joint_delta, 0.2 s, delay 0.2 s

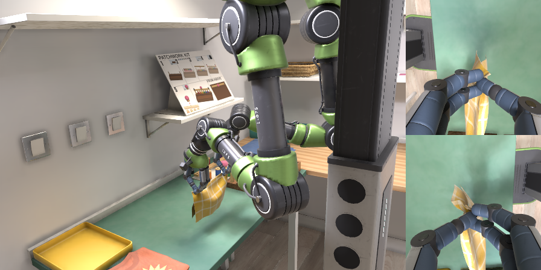R joints -32 -16 126 -20 -75 -150, 378 -77 183, 0 0 -100, -100 -1 0, 0, tips 0 -5 140, 12 6 142, -12 -1 146. L joints -28 -20 129 -18 -73 -152, 368 107 183, 0 -1 -100, 100 1 0, 0, tips 0 13 141, 12 4 143, -12 6 143. Torso joints 735. Base. Camera -285 889 670, 60 -75 -28, -79 -61 -6

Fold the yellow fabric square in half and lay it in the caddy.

R501500500501500499500t500525483i500484492m500472482 L500501499500500500500t500475486i500520486m500520486 B471388501
